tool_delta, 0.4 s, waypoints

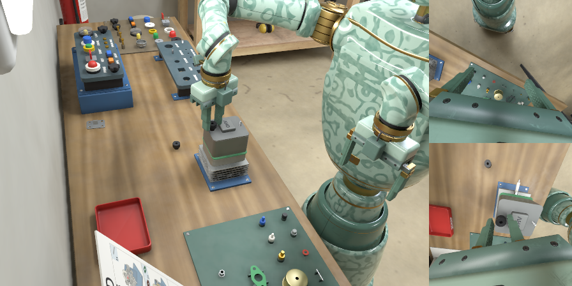R 31 565 744, 0 100 1, 74 -1 67, 30. L 359 542 554, -1 100 1, 59 1 -81, 110. Base. Camera 740, 4 65 76, 100 -6 0

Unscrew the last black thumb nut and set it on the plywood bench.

R500499500500500500470 L500500500
